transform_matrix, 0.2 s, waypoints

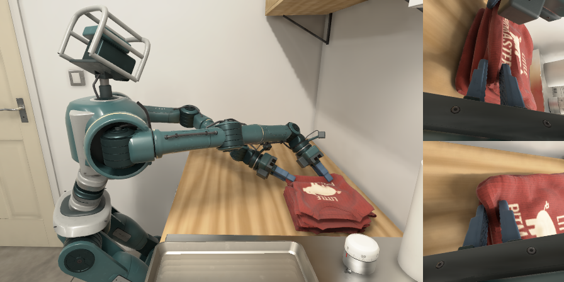R 726 -275 894, 39 -61 -69, -31 -79 52, 17. L 602 -233 893, 64 -68 -37, -28 -65 71, 17. Base. Camera 39 -943 1329, 33 89 -32, 94 -35 -1
right matrix: 0.867 -0.313 0.387 0.726 -0.014 -0.792 -0.610 -0.275 0.497 0.524 -0.692 0.894; gripper: 0.017
left matrix: 0.719 -0.279 0.637 0.602 0.347 -0.650 -0.677 -0.233 0.602 0.707 -0.370 0.893; gripper: 0.017
base: 0.000 0.000 0.000

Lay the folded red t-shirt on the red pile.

right matrix: 0.864 -0.315 0.393 0.726 -0.020 -0.801 -0.598 -0.276 0.504 0.508 -0.698 0.898; gripper: 0.029
left matrix: 0.720 -0.272 0.638 0.600 0.350 -0.651 -0.673 -0.233 0.599 0.708 -0.374 0.899; gripper: 0.029
